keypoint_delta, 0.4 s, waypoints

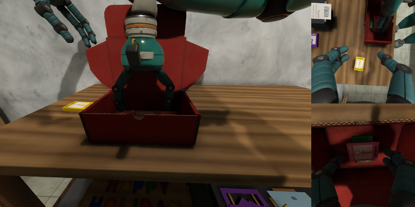R -28 117 247, 0 100 1, -100 0 3, 97, tips 0 -58 145, 12 57 147, -12 56 147. L -202 -40 330, 43 90 -1, -2 0 -100, 69, tips 0 44 146, 12 -42 147, -12 -42 147. Base. Head -24 25. Camera 179, 0 42 91, 100 0 0

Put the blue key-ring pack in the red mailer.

R579447502480503539496495481t500501500i500498500m500499501 L499499499502501497501500506t500501500i500500500m500500500 B500500500 E501498
